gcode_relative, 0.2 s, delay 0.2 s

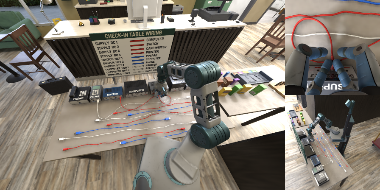R 530 182 44, -5 -2 -100, 32 95 -4, 23, tips 0 -28 157, 29 0 157, 0 13 159, -14 0 159. Base. Head 16 54. Camera 10 183 721, 57 16 -81, 28 -96 0

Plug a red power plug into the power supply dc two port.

G91 G1 X1.0 Y0.6 Z-0.8 A0.0 B0.0 C0.0 S22.0
M100 (middle) 0.0 6.5 1.9
M100 (ring) -4.1 0.0 1.2
